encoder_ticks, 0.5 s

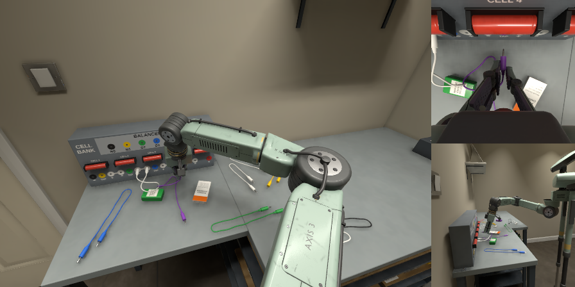R joints 22 103 -85 104 88 -80 53, 714 296 57, 29 17 -94, 51 -86 0, 10. Torso joints 566. Base. Camera 242 24 517, 82 23 -53, 27 -96 0
2298,3219,1085,3229,3053,1137,2651,10,566,0,0,2048

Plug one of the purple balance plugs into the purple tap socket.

2269,3209,1078,3172,3039,1144,2612,0,566,0,0,2048
